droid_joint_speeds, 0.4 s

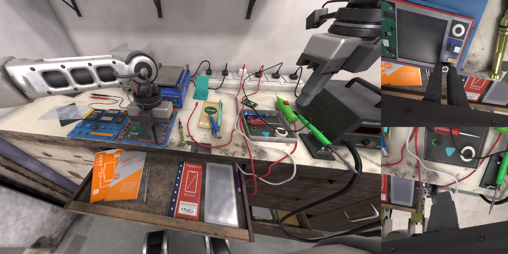R joints 139 70 -110 118 -63 105 39, 330 -300 271, 0 0 -100, 17 -98 0, 0. L joints 96 24 -94 99 -77 90 58, 395 58 117, -14 1 -99, -28 -96 3, 9. Torso joints 226. Base. Head -8 45. Camera 121 -11 430, 70 -10 -71, -14 -99 0

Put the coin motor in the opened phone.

[0.00, 0.00, 0.00, 0.00, 0.00, 0.00, 0.00, 1.00, -0.02, 0.00, -0.01, 0.00, -0.02, -0.02, -0.01, 0.92, 0.000, 0.000, 0.000, 0.000, 0.00, 0.00]
